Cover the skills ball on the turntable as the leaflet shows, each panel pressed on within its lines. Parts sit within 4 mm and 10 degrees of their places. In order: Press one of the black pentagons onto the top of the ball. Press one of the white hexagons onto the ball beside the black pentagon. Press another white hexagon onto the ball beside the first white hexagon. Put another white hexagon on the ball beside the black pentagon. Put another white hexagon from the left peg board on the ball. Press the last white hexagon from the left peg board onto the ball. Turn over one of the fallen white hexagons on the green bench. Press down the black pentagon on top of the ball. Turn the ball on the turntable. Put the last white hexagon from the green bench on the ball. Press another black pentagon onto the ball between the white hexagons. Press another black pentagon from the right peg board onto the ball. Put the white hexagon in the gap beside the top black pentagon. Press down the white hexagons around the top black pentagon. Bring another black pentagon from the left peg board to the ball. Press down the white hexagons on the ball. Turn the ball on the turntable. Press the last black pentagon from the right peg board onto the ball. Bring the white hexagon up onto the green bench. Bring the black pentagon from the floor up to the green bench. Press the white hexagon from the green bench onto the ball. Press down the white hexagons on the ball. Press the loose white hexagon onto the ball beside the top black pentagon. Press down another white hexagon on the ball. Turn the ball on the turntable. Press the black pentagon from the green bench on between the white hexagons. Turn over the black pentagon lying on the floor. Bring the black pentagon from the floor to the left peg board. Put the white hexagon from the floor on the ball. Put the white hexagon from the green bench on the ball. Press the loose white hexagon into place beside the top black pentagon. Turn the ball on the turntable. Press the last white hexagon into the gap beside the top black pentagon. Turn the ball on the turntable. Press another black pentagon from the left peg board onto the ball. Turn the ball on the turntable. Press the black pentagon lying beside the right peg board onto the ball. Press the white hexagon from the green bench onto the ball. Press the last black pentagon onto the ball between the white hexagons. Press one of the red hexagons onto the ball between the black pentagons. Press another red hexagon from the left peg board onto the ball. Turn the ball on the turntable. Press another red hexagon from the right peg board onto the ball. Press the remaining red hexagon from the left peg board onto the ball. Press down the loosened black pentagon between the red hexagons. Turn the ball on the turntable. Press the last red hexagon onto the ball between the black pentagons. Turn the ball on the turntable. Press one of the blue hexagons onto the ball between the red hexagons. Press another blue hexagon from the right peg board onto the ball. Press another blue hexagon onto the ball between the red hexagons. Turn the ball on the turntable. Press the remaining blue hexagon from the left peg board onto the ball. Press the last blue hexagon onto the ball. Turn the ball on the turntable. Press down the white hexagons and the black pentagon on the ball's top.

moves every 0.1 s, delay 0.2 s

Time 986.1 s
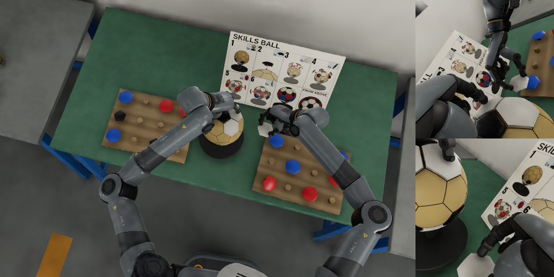C571 R557859381466591475453506588020t516521623i526571625m506544563r486543556e620801291 L517829382500600500412500453061t517507623i528401625m506456575r487460567e436814314

L499509500499493500500
R500501501 L498507501499486501500t499497501i499504501e494501497
L498507501499477501500
L497506500500470501500t501496502i499506502
L497506499500467500500i499507502
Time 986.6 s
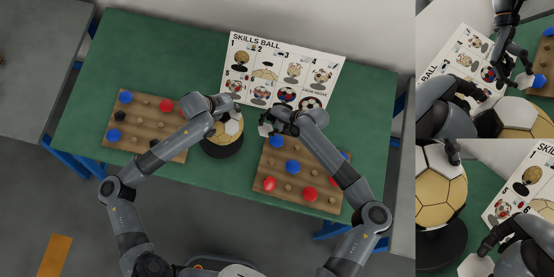C571 R557859381466591476453506588020t516521623i526571625m506544563r486543556e620801290 L517831381500600500420501440065t515509623i529398624m506456575r487460567e434815313

L497506499499466500500t502495501
L497506498499466500500t503495501i499509502
L497506498500467500500
L498506498500469501500t504495501i499511502
L498506498499471501500i499512502
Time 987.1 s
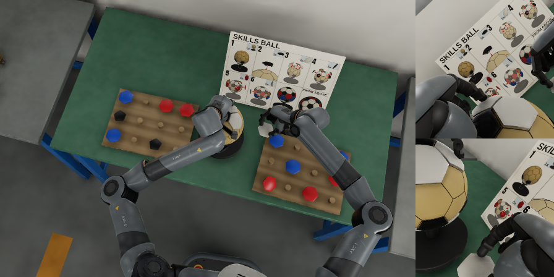C571 R558859381466591476453506588020t516521623i526571625m506544563r486543556e620801290 L517831381501600500468501405064t515507623i529397624m506456575r487460567e436817313

L498506498499476501500i499513503
L498505498499482501500i499514503
L499505498499490501500i498515503
Lt502495502i499517503
Li498517503
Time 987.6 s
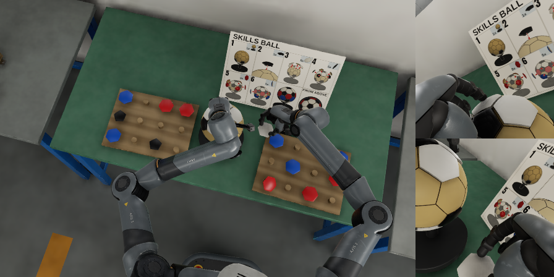C571 R558859381466591476453506588020t516521623i526571625m506544563r486543556e620801290 L516831381500600500511500401064t518507623i529396624m506456575r487460567e444818315

Lt501494502i498518503
R500499500 Lt501496501i498516504
R500494499 L499503497i498517504
R499487499501499500500 L498500497t501498500i499515504
R497481498501495499500 L498497498t500499500
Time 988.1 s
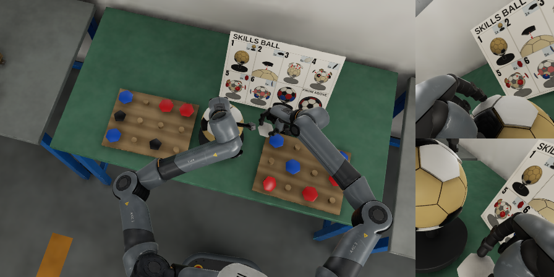C571 R558859381466591475453506588020t516521623i526571625m506544563r486543556e620801290 L516831381500600500512500401064t518507624i529397624m506456575r487460567e444818316

R495477496502490497500 L499493498t500500501
R492475495503485495500 L499491497t500501500
R490475494504480495500 L499491497500499500500t499503499i499509502
R489477493504477494500 L496489497500498499500t499503499i500505501e496493501
R488478492505475493500 L492488497500497498500i500499500e494494500
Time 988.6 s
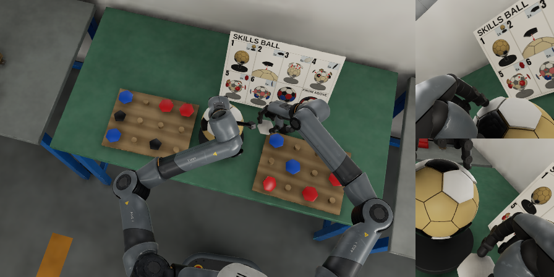C571 R555847380475593474438505578020t516521623i526571625m506544563r486543556e619798292 L516828380500600500512500401059t518507624i528407627m506456575r487460567e445817316

R486478491505475493500t501507499i499492498 L485489496501493497500i501492499
R484479490505475493500t501506499i499494498 L479494494502490496500t500494501
R483480489504475493500e481486512 L474499492503488495500t499488501i500499498
R483481488504475493500 L470505491502488495500t500486500i500505498
R483482488505475493500t501509499i499492499 L469508491502489495500t500489500
